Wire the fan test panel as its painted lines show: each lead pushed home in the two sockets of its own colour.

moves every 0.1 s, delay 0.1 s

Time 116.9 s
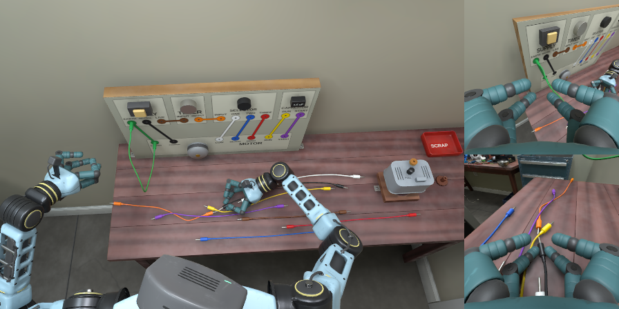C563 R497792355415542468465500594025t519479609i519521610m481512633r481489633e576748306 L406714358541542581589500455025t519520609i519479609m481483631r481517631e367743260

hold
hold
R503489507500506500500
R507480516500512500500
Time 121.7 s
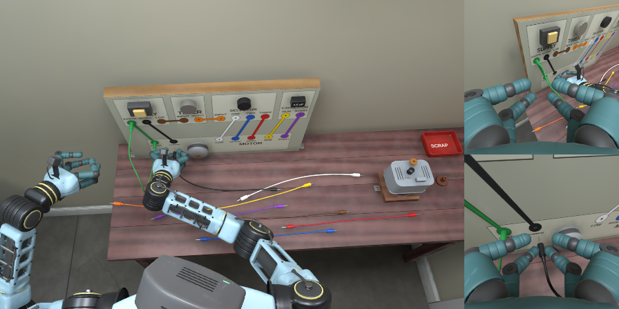C563 R452764391511546588599499488025t519479609i519521610m481512632r481489633e517749311 L406714358541542581589500455025t519520609i519479609m481483631r481517631e367743260

R499499505e495491505
hold
hold
hold
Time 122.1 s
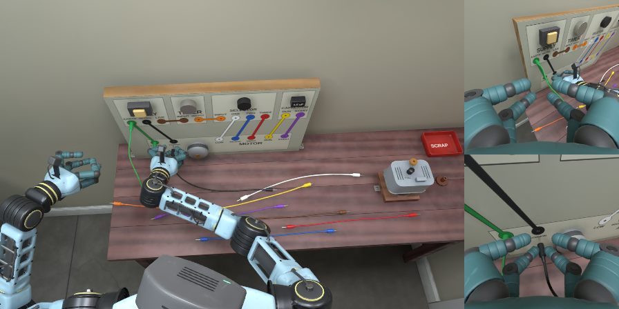C563 R451764393512546588599500487025t519479609i519521610m481512632r481489633e514745313 L406714358541542581589500455025t519520609i519479609m481483631r481517631e367743260

hold
hold
hold
hold
R502499499
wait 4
R501499501
R502499503
R502499505499500500500
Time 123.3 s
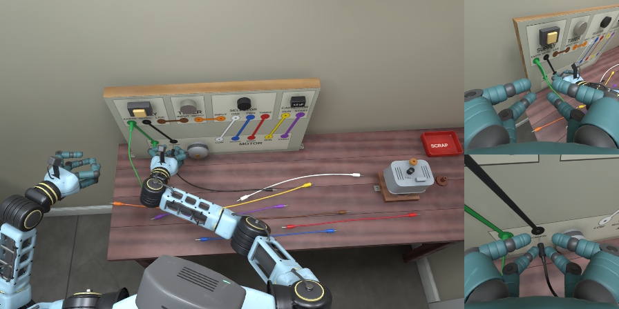C563 R451764393512546588599500487025t519479609i519521610m481512632r481489633e515745313 L406714358541542581589500455025t519520609i519479609m481483631r481517631e367743260

R502499506
R502499506
R501499506
R501499506
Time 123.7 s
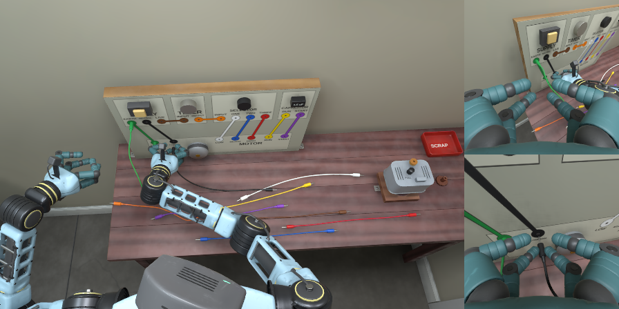C563 R451764395512547587599499487025t519479609i519521610m481512632r481489633e514744314 L406714358541542581589500455025t519520609i519479609m481483631r481517631e367743260

R501499505e498493504
R501499504e498493504
R501499503e498494504
hold
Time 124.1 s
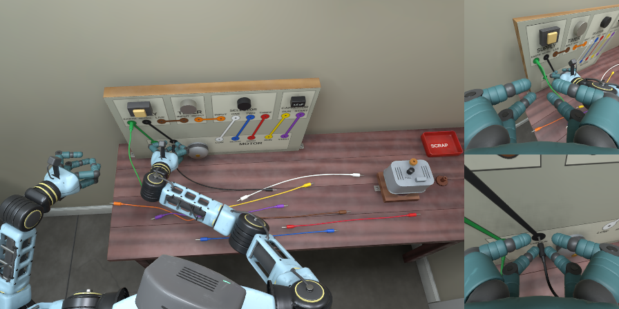C563 R451764397512547587599499487025t519479609i519521610m481512632r481489633e513742315 L406714358541542581589500455025t519520609i519479609m481483631r481517631e367743260

hold
R502499500
hold
hold
